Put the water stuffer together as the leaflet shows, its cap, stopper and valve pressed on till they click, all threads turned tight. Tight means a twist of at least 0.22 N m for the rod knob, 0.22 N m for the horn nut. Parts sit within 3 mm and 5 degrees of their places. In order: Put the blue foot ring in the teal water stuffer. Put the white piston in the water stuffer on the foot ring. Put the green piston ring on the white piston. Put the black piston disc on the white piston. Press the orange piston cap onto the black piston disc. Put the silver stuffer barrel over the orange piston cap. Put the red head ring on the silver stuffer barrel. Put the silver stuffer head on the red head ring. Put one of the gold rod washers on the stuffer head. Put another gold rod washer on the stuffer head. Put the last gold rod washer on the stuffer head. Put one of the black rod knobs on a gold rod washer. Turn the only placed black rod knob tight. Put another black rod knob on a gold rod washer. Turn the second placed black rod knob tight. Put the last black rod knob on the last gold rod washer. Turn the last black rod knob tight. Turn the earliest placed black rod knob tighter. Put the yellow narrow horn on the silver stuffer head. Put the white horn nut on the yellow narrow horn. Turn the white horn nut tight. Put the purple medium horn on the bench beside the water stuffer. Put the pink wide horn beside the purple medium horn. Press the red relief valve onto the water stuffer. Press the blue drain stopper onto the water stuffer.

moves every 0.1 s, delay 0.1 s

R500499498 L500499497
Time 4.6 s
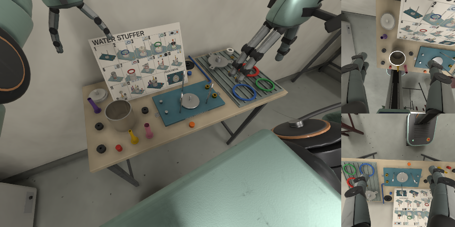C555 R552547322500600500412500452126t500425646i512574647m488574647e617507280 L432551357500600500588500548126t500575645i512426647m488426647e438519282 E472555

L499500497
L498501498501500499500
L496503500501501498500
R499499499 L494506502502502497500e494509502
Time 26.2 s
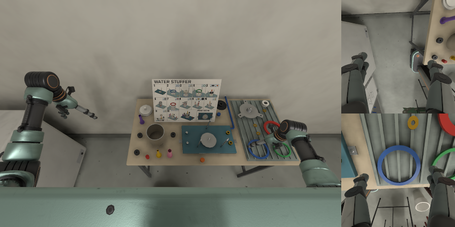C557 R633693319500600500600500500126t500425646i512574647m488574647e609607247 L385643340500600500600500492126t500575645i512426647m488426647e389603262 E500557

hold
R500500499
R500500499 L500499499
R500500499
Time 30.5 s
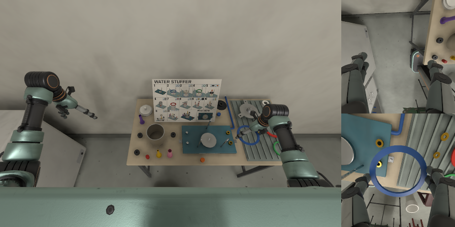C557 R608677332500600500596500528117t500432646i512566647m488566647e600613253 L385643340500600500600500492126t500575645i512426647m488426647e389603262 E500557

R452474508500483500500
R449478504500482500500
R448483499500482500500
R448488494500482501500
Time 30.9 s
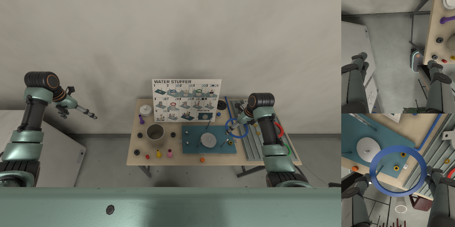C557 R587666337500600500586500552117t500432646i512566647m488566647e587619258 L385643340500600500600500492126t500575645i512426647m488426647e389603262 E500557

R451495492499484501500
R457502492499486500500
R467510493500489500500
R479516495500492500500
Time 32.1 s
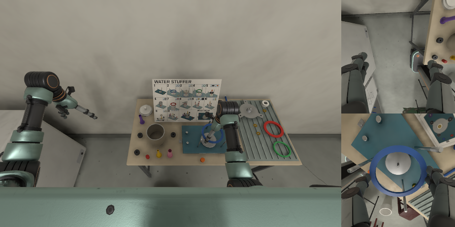C557 R559677333499600500564501577117t500432646i512566647m488566647e559625254 L385643340500600500600500492126t500575645i512426647m488426647e389603262 E500557

R501513499
R501513499
R501512499
R501512499
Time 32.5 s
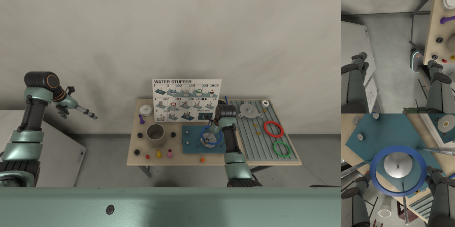C557 R559683333499600500564501577117t500432646i512566647m488566647e559625253 L385643340500600500600500492126t500575645i512426647m488426647e389603262 E500557

R501513499
R500512499
R500512499
R501512499
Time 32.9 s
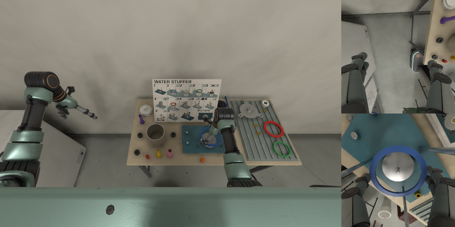C557 R559689333499600500564500577117t500432646i512566647m488566647e559625253 L385643340500600500600500492126t500575645i512426647m488426647e389603262 E500557

R501512499
R501512499
R500511499
R500508499
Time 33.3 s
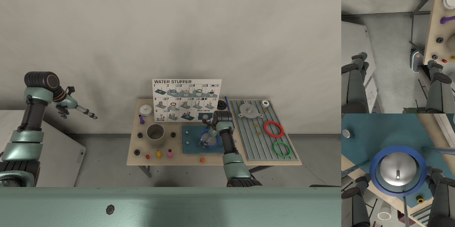C557 R559695333499600500564500577117t500432646i512566647m488566647e559625254 L385643340500600500600500492126t500575645i512426647m488426647e389603262 E500557

R501504499
R501502499
hold
hold
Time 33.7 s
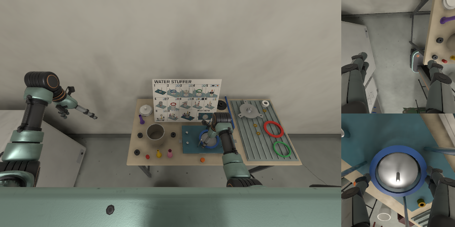C557 R559697333499600500564500577117t500432646i512566647m488566647e559625254 L385643340500600500600500492126t500575645i512426647m488426647e389603262 E500557

R500500499
hold
hold
R501499500
hold
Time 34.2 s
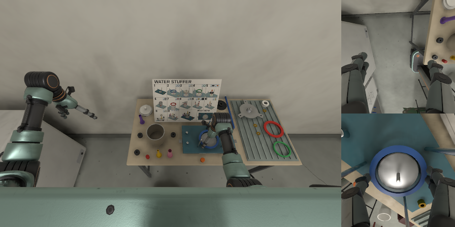C557 R558698333499600500564500577117t500432646i512566647m488566647e559625254 L385643340500600500600500492126t500575645i512426647m488426647e389603262 E500557

R501500499
R501503498
R502504497500500499500
R502504498
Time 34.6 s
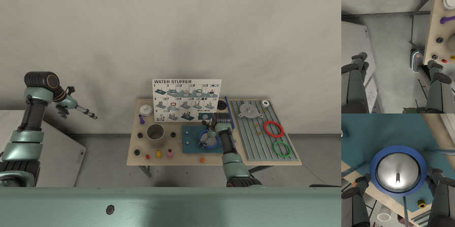C557 R558698333499600500564500577117t500432646i512566647m488566647e559625254 L385643340500600500600500492126t500575645i512426647m488426647e389603262 E500557

R501505498
R500505499
R500504499
R500503499
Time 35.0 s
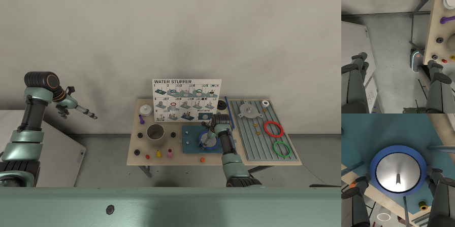C557 R559701332500600500564500577117t500432646i512566647m488566647e559625255 L385643340500600500600500492126t500575645i512426647m488426647e389603262 E500557

R501502499
R501501499
hold
hold
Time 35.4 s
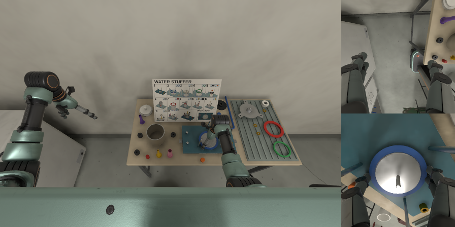C557 R559702332500600500564500577117t500432646i512566647m488566647e559624255 L385643340500600500600500492126t500575645i512426647m488426647e389603262 E500557

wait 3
R502500499
hold
hold
Ri500492502 L501501499t500499500i500501500m500501500
R501499499t500505501i500496501m500496501 L501513499t500491500i500509500m500509500
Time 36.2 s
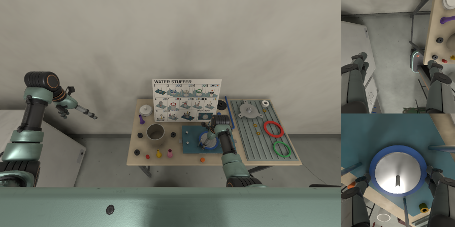C557 R559702332500600500564500577117t500432646i512566647m488566647e559624255 L385643340500600500600500492126t500575645i512426647m488426647e390603262 E500557

Rt500499500i500501500m500501500 L501527499t500488500i500512500m500512500
R501498499t500499500i500502500m500502500 L501539499t500489500i500511500m500511500
R501495499t500498500i500503500m500503500 L501543499t500492500i500511500m500511500
R501483496t500497500i500504500m500504500 L501536498t500494500i500511500m500511500
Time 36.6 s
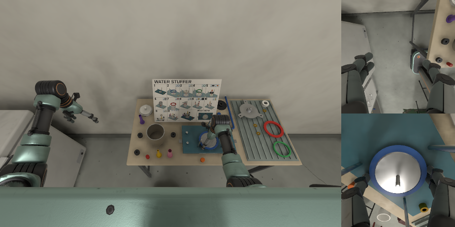C557 R559702332500600500564500577121t500430646i512568647m488568647e559624255 L385657340500600500600500492106t500562646i512439647m488439647e393606261 E500557

R502469490t500495500i500504500m500504500 L501524498t500494500i500511500m500511500
R503458482i500503500m500503500 L501514498t500494500i500511500m500511500
R503456477 L501506499t500493500i500511500m500511500
R503463479 L501501499t500492500i500511500m500511500
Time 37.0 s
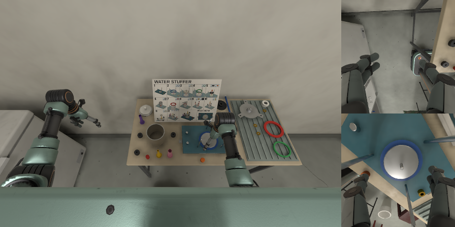C557 R560688327500600500564499577126t500425645i512573647m488573647e560626249 L385667340500600500600500492085t500555646i512453647m488453647e397609261 E500557

R502472484 Lt500492500i500511500m500511500
R502483490 Lt500491500i500512500m500512500
R501491495 Lt500491500i500512500m500512500
Lt500491500i500512500m500512500
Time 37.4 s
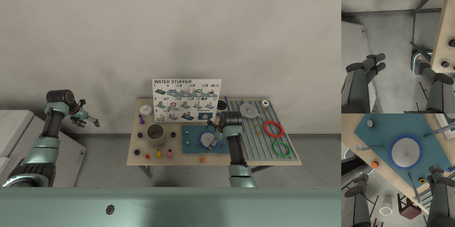C557 R561677322500600500564499577126t500425645i512573647m488574647e561626242 L385667340500600500600500491061t500545646i512466647m488466647e397610261 E500557

Lt500489500i500512500m500512500
Lt500488500i500506500m500506500
Lt500487499i500505499m500505499
Li500501499m500501499
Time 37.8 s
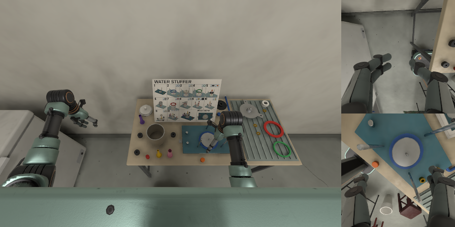C557 R560677321500600500564500577126t500425645i512573647m488574647e561626242 L385667340500600500600500492036t500531646i512478647m488478647e397610261 E500557

Lt500488496i500511497m500511497
L501499499t500497500i500501500m500501500
R501499499 Lt500492498i500506499m500506499
Lt500479492i500515495m500515495
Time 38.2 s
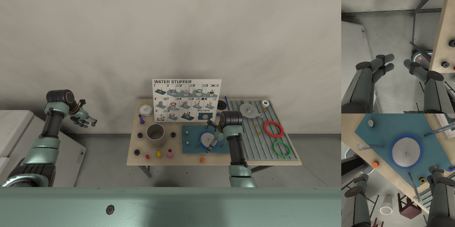C557 R560677321500600500564500577126t500425645i512573647m488574647e561626242 L385667340500600500600500492021t500521644i512483646m488483646e397610261 E500557

Lt500501501i500497501m500497501
hold
hold
Li500495501m500495501 B502498496
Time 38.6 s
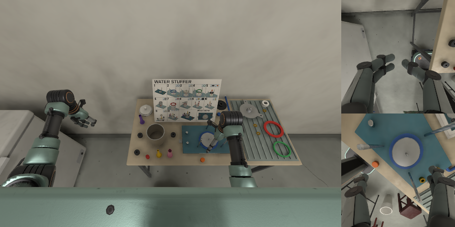C557 R560677321500600500564500577126t500425645i512573647m488574647e561626242 L385667340500600500600500492018t500519644i512483646m488483646e397610261 E500557

B508494483
B516488466
L504498502 B522482451
B527477439
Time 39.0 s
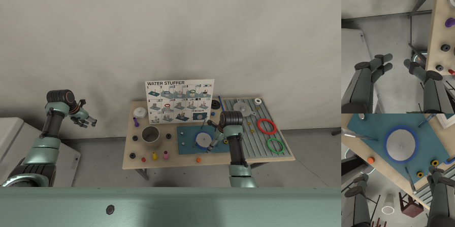C557 R561677323501600500564499577126t500425645i512573647m488574647e562626244 L386667341501600501600500492024t500521645i512480646m488480646e397610260 E500557

B530475435
B529476436
B525479443
B520483454
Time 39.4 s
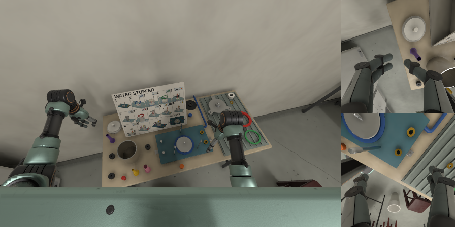C557 R560677320500600500564500577126t500425645i512573647m488574647e560626240 L385667339500600500600500492024t500521645i512480646m488480646e396610259 E500557

L498498494 B513489469
R498498497500500500500 B505495486
R498498498
hold
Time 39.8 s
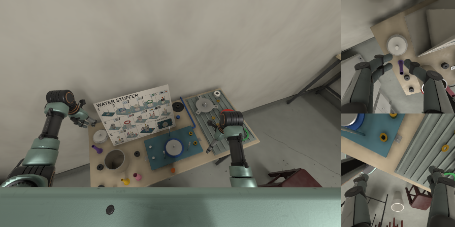C557 R560677321500600500564501577126t500425645i512573647m488574647e560626241 L385667339500600500600500492024t500521645i512480646m488480646e396610260 E500557

hold
hold
hold
hold
